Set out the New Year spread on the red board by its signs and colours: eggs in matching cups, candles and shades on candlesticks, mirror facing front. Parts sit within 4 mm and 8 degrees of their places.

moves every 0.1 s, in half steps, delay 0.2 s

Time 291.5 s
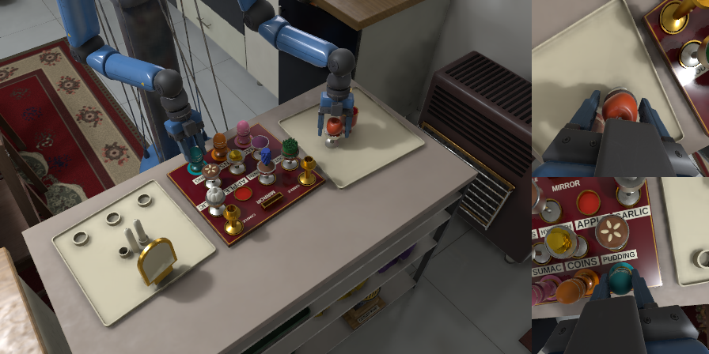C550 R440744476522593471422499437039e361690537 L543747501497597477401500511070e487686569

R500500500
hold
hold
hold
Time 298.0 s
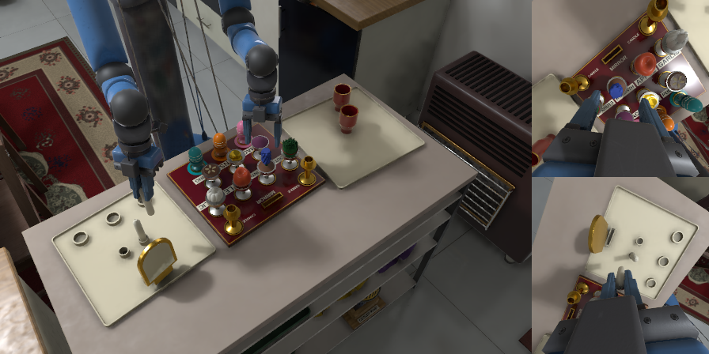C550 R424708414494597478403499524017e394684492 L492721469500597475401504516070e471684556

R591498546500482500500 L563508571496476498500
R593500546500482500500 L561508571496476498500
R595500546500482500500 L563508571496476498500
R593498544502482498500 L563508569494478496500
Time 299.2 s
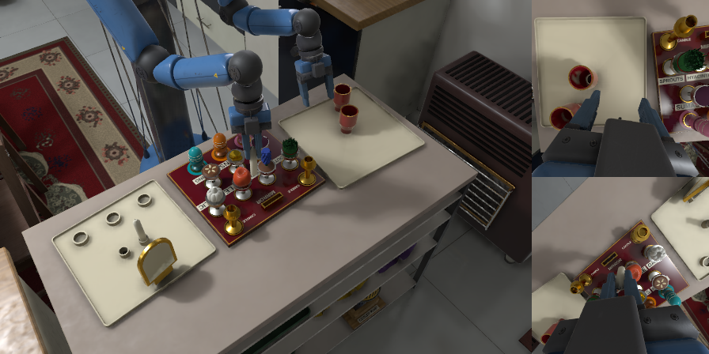C550 R487709445504597478402500482017e419678499 L533726517519592467408505462070e466692589

R593500546500482498500 L561508571492478500500
R589502544500482498500 L557510565492480500500
R581506540500484498500 L551510557492482498500
R563512531500488498500 L539510543494486498500
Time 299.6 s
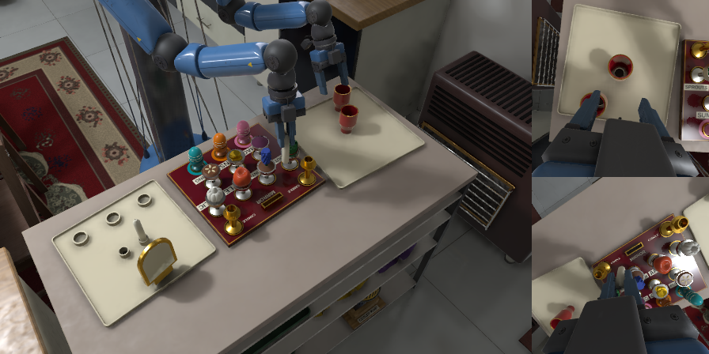C550 R508709456506597479405499469017e431670500 L547728533525590464416502446070e464693592

R542514521500492500500 L523512528498490500500
R524510510500494500500 L514510516498494500500
R510506506 L506506508
R504504502 L502502502
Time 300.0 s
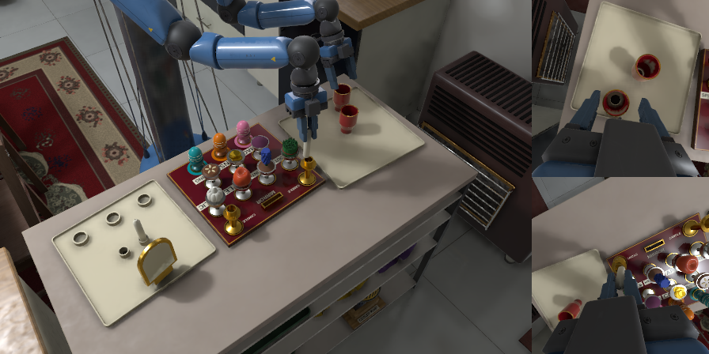C550 R520711462508597479408499461017e440663502 L554730541529588463421500439070e464693592

L500500500
hold
hold
hold
R500508500
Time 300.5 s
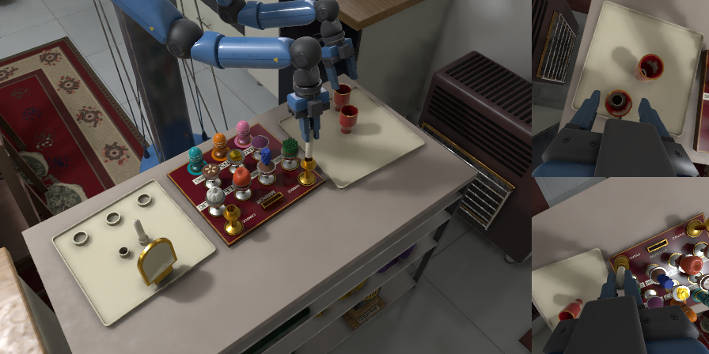C550 R521712462509597479408500460017e442662502 L555731542529588463421500438070e464693592

R500518500502500498500
R500522500
R500522500
R500520502
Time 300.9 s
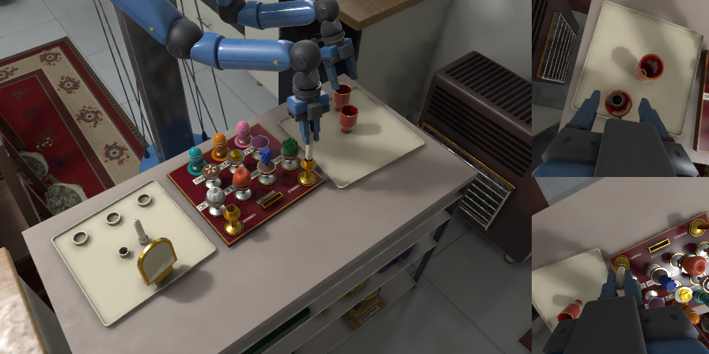C550 R521715462509598480408501460017e441662502 L555731542529588463421500438070e464693592

R500520502
R500524502
R500526502
R500526500
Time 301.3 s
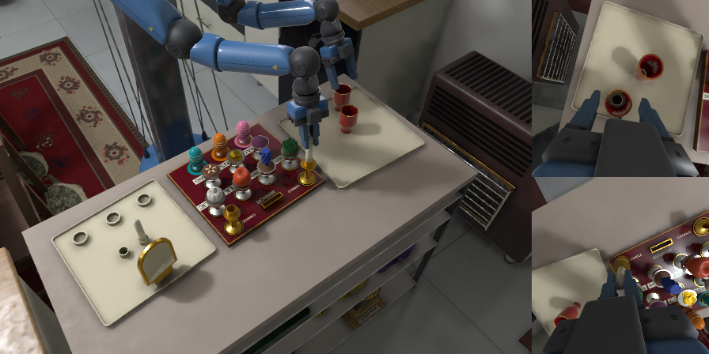C550 R521719462510597480408501460017e441662502 L555731542529588463421500438070e464692592

R500528500
R500530500
hold
hold
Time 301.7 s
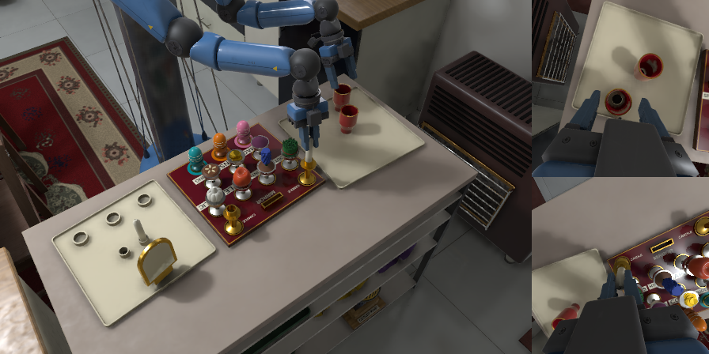C550 R521720462509597479408500460017e442661502 L554730542530588463421500438070e464692592

R498524500 L502514498
R498518500 L500526502500498500500
R500512500 L502538502
R500508500 L502544500
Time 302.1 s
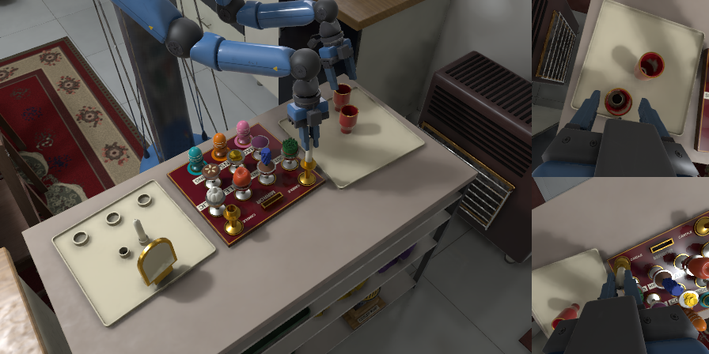C550 R521720462509597479408500460017e442662502 L554732543530588463422500438070e464692593

R500504500 L500536498
R500502500 L500522500
L500510500
hold
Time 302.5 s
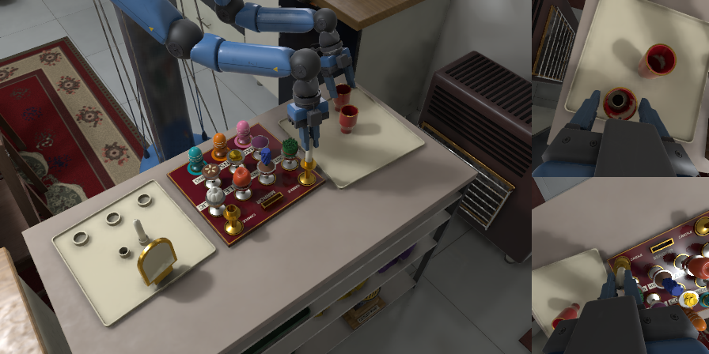C550 R521720462509597480408500460017e441662502 L555741543530588463422500438070e463693593

hold
R500502502500500500522 L500500500502500500480
hold
hold
hold
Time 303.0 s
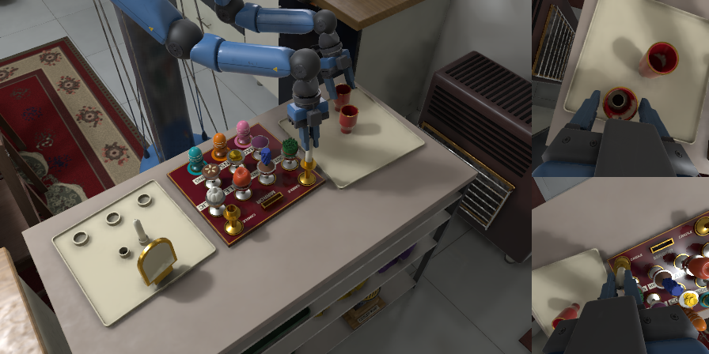C550 R521720462509597480408500460017e441662502 L554741543530588464422501437070e463693593

hold
hold
R500496500 L500498500
R500486500 L500490500
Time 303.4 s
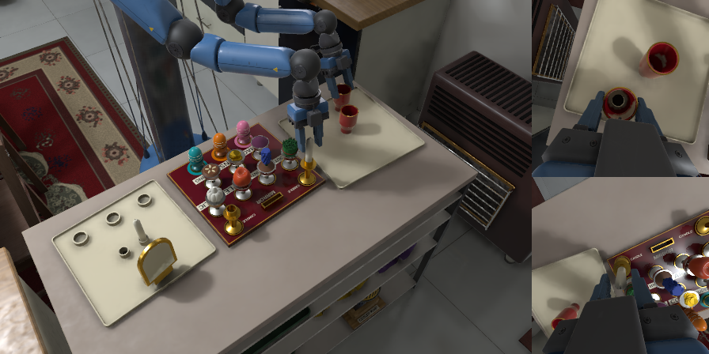C550 R521720462509597480408500460039e441662502 L555741543530588464422501437056e463693593

R498472498 L500478500
R490452496 L498462498
R478438492500498500500 L496448492
R450448479498496500500 L490436478
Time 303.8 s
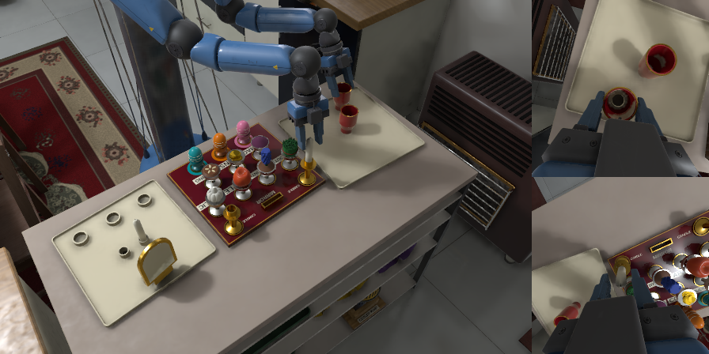C550 R521717462509597480408500460039e441662502 L555739543530588464422501437056e463693593

R421468464498494498500 L485426464
R405490458498494498500 L481426456
R403506456498494500500 L477432448
R405518456498494500500 L473444439
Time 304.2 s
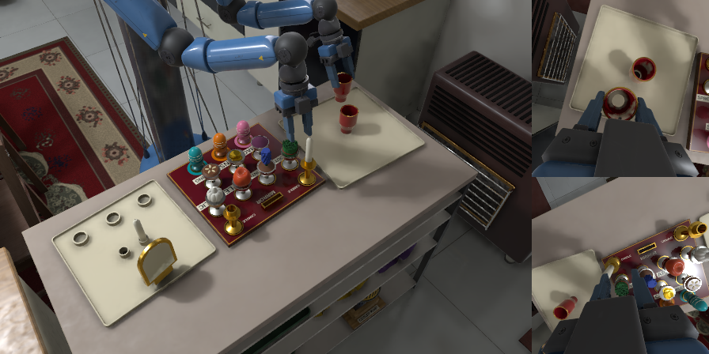C550 R511706458511597479410501457039e434669501 L553725538530588464422501437056e465693592

R407522458498494500500 L471454431
R407522458496494500500 L469460427
R405520458496494498500 L469462425
R405520458498494498500 L469462425
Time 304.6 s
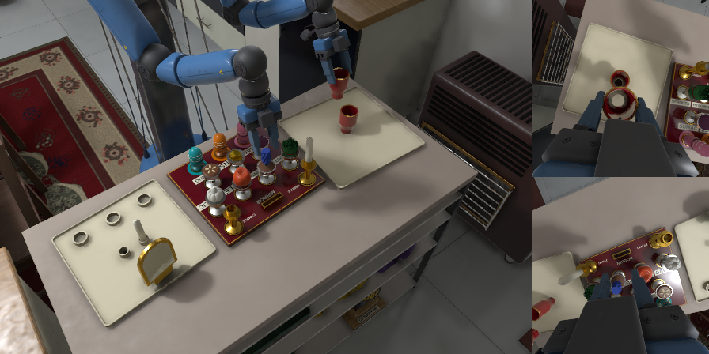C550 R490709448513597478412501453039e418679501 L547713525530588464422501437056e469692588

R407520458498494500500 L469462425
R407520458498494500500 L469460425
R407522458496494500500 L469460425
R407520458496494500500 L469462427
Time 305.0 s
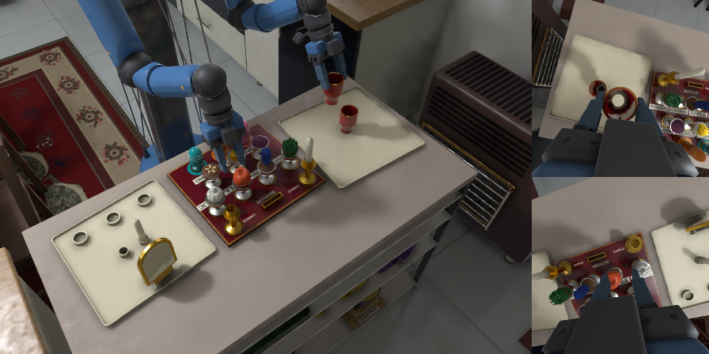C550 R469713438516596477414502448039e404685502 L540704508530588464422501437056e475691580

R407520460498494500500 L467462427
R407520460496494498500 L467460427
R407520458496494498500 L469460425
R405520458498496500500 L469466423
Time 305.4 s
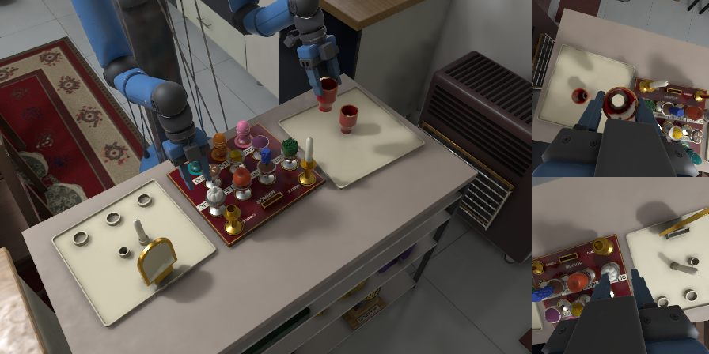C550 R448718429518596476417501444039e394688504 L534695491530588464422501437056e479687568

R407520458498496500500 L467474425
R411520460496494500500 L469490431
R417518464496494500500 L473504437
R435518473498496500500 L481510456
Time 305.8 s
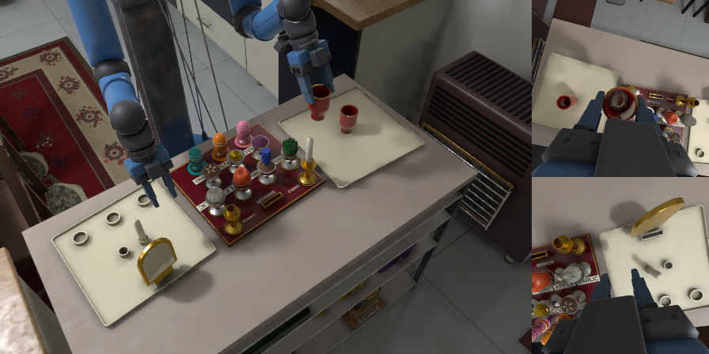C550 R427723419520595475420501441039e386690505 L527688474530588464422501437056e481682554

R456516481498498500500 L489510472498500500500
R474512489 L494510484
R488508496 L498506492
hold
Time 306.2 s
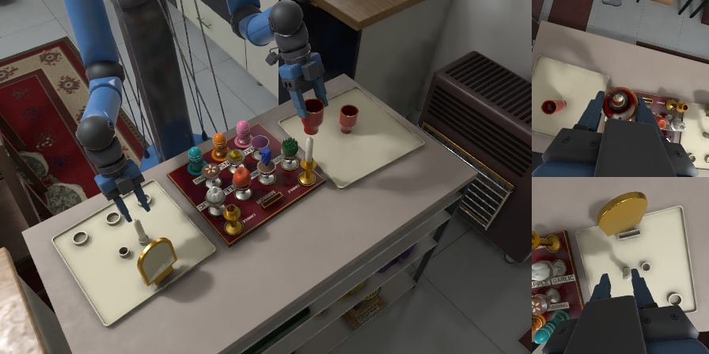C550 R412727413522594474422501438039e383690504 L522690463530588464422501437056e480679549

R498500500
hold
L498500500
hold
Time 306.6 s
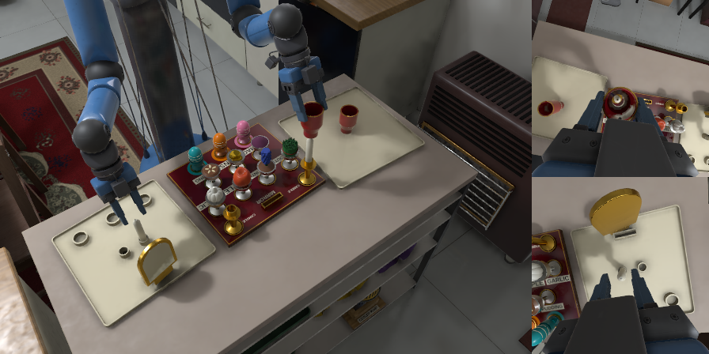C550 R411728412521594474422500438039e382690504 L522691462530588464422501437056e479679548

hold
hold
R502504500500498500500 L500514502
R502508502498498500500 L500534502500500502500
R500514502 L500552502
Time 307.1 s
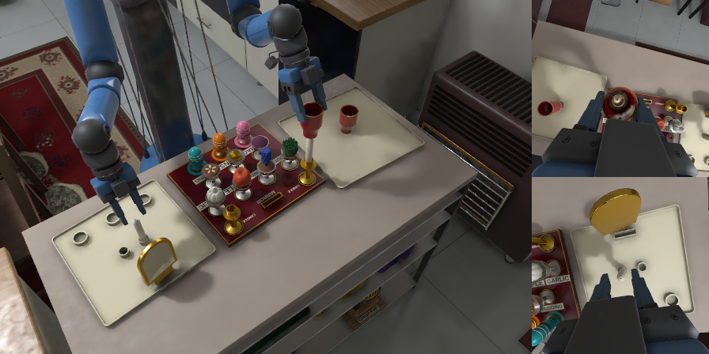C550 R410728412521594474422500438039e382690504 L522691462530588464422501437056e479679548

R500520500 L500564502
R500524500 L500568502
R500528500 L498568500
R500528500 L498556500
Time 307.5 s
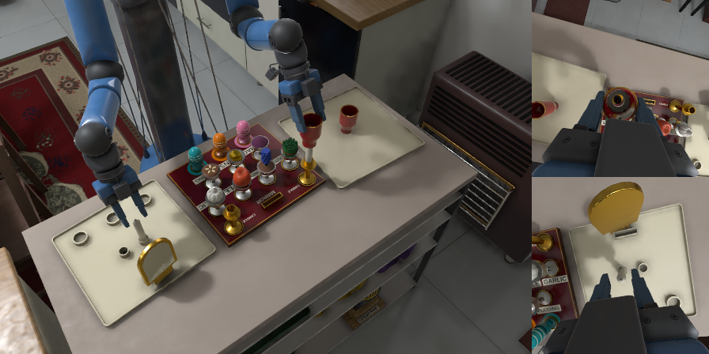C550 R411731412522594473422500437039e382690505 L522700462529589464422500437056e478681552

R500524500 L500544502
R500518502 L500532500
R500514502 L500526500
R500510500 L498522502
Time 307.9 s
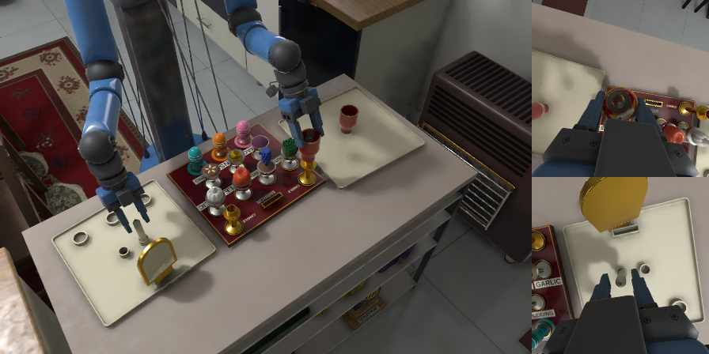C550 R411737412522594473422500437039e382690506 L522715462529589464422500437056e477683556

R500506500 L498518502
R500504500 L500510500
hold
hold
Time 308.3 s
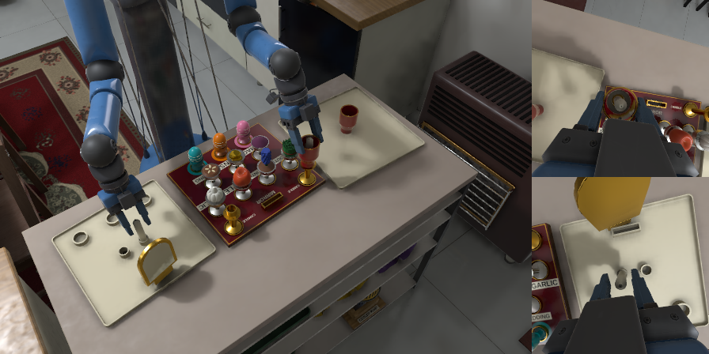C550 R411740412522594473422500437039e382690506 L522721462529588464422500437056e476684557

R500498500500500500471 L500502500500500500516
hold
hold
hold
L500498500
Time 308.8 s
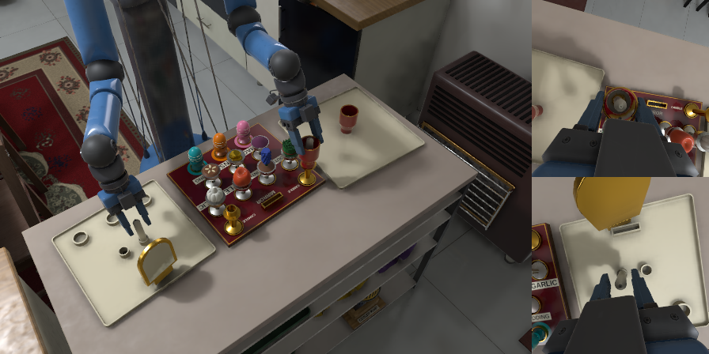C550 R411740412522594473422500437039e382690506 L522721462530588464422500437060e476684557

hold
L500496502
R500488502 L500488502
R500476502500500500493 L500474500
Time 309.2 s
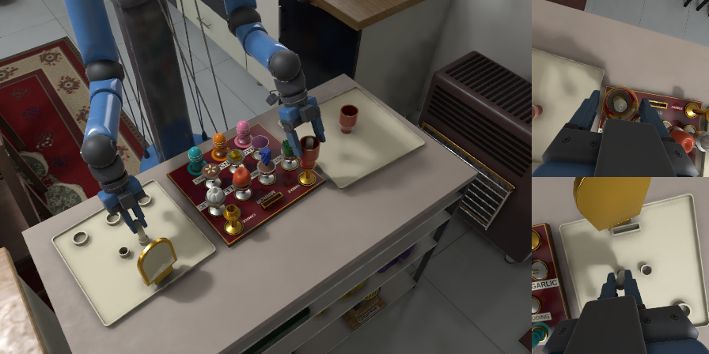C550 R411740412522594473422500437017e382690506 L522721462529588464422500437072e476684557

R500458500 L502454502
R504444500 L506440512500502500500
R526436505 L523442536500506500500
R554438509 L541456561500508500500
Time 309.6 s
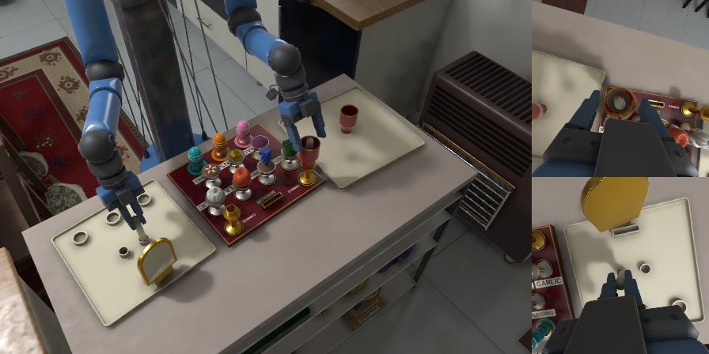C550 R411735412522594473422500437017e382690506 L522715462529588464422500437072e477683556

R574448511 L551484575500510502500
R584460514 L554510579500512502500
R588464512 L553530577500510500500
R588466512 L549540573500510498500
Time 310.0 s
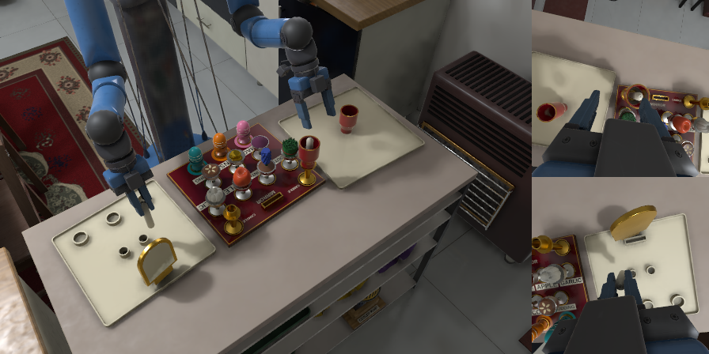C550 R421722414521594473422500437017e385689503 L529706474527588462418500442072e479685562

R586466512 L547546573500510500500
R586466514 L547546573500510500500
R588466514 L549546573500510498500
R588472514 L549546573500510500500
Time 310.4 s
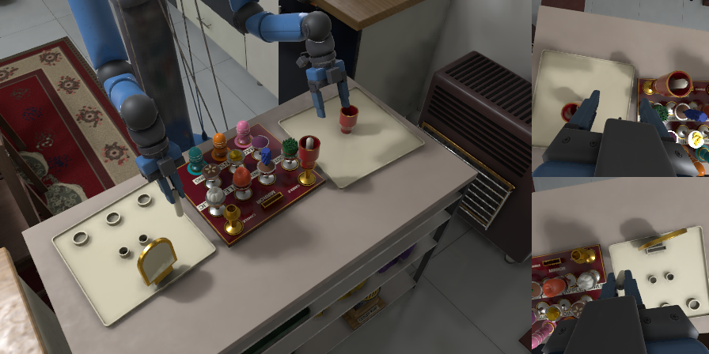C550 R441714417521594473422500437017e393687498 L541714491523588459414499449072e479689573

R584486514 L545544569500508500500
R576502511 L541540563500508498500
R556512507 L531534549502506500500
R536514505 L521524532502504500500
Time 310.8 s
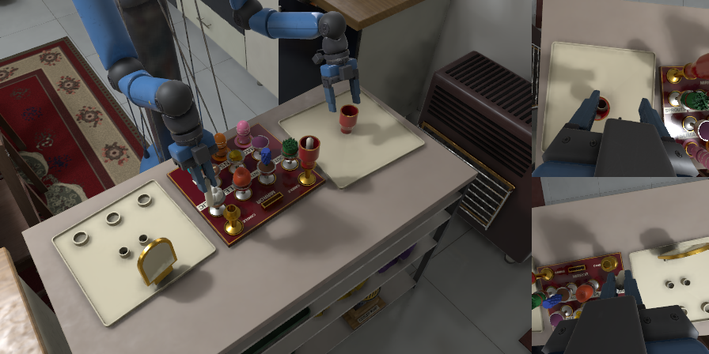C550 R460709420521594473422500437017e402683494 L551725507520588457410499456072e478690581

R520510502 L512514518
R510504500 L506508510
R504502500 L502502506500500500500
hold
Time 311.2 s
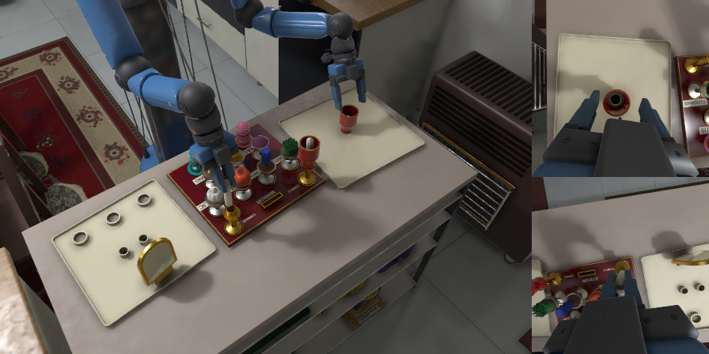C550 R470712421521594473422500437017e407681494 L556731515518588457408499460072e479690583

hold
L500500500
hold
hold
hold
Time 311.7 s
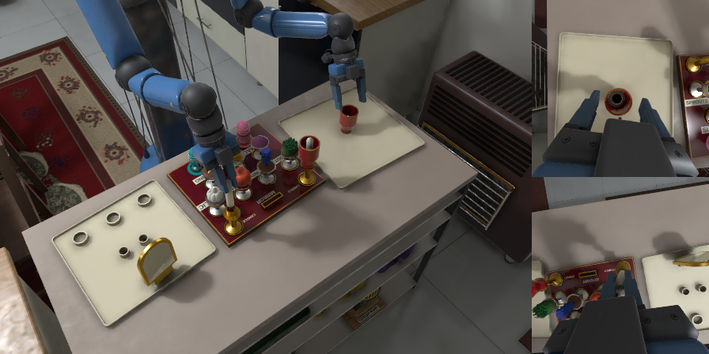C550 R470712421522594473422500437017e407681494 L557731516518588457408499460072e479690583

R500510500
R500520500
R498522500
R498520500
R500520500
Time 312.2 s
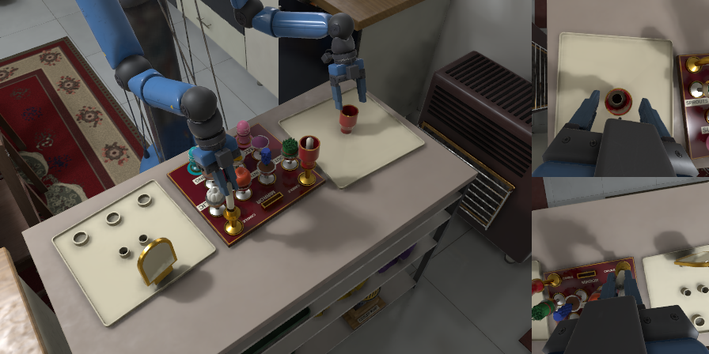C550 R470715421521594473422500437017e407682494 L557731516518588457408499460072e479690583

R500522500
R498526502
R498530502
R498530502
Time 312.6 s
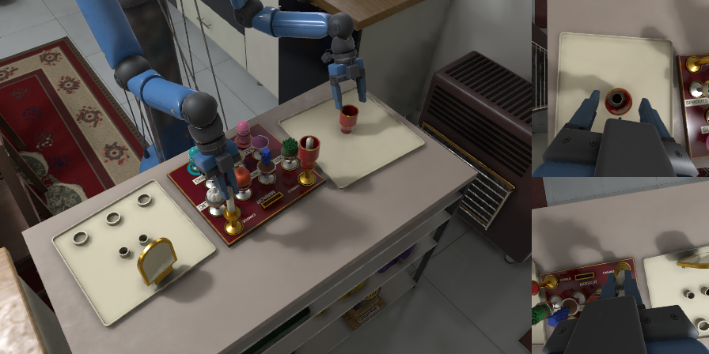C550 R470718421522594472422500437017e406682495 L557731516518588457408499460072e479690583

R498530502
hold
hold
hold
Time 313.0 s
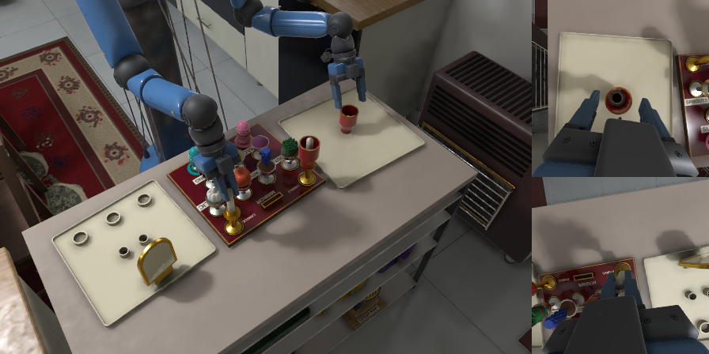C550 R470720421522593472422500437017e406682495 L556731517519588457408499460072e479690583

hold
R498524500 L502512496500500498500
R498518500 L502526496
R498514500 L502536496
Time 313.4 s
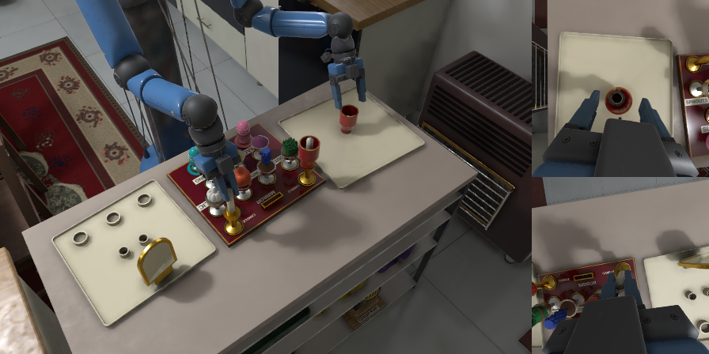C550 R470720421522593472422500437017e406682495 L557731517519588457408500460072e479690583

R498508502 L502542498
R498504502 L500534498
L500520500
R498502502 L500510500
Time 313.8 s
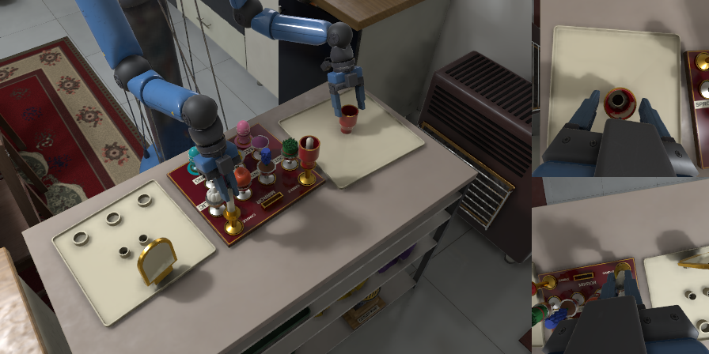C550 R470720421522594472422500437017e406682495 L557739516519588457408500460072e478691584

hold
hold
R498502502502500500522 L500498500500500500479
hold
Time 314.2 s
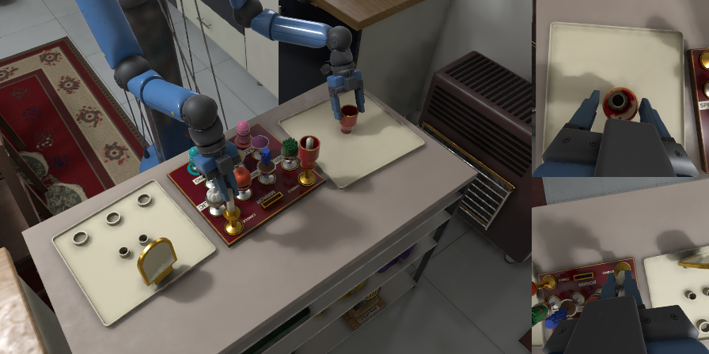C550 R470720421522594472422500437017e406682495 L557741516519588457408500460072e478691584

hold
hold
hold
hold
